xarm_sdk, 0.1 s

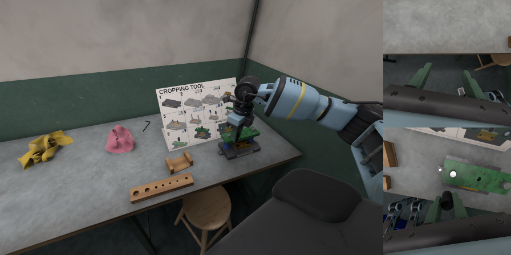R 459 -437 137, -1 0 -100, 22 -98 0, 24. L 461 330 146, 42 -20 -89, -44 -90 0, 68. Base. Head -32 39. Camera 176 -45 548, 66 -41 -63, -53 -85 0
right.set_servo_cartesian([458.8, -436.7, 137.4, 180.0, 0.5, 12.8])
right.set_gripper_position(188)
left.set_servo_cartesian([461.4, 329.6, 146.1, -179.9, -27.6, -26.1])
left.set_gripper_position(524)
base.move(0.0, 0.0, 0.0)
head.move(-32.0, 39.1)

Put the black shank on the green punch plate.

right.set_servo_cartesian([479.0, -485.6, 148.4, 179.7, 0.8, 15.8])
right.set_gripper_position(0)
left.set_servo_cartesian([461.3, 329.5, 146.2, -179.9, -27.6, -26.1])
base.move(-0.1, -0.2, 0.0)
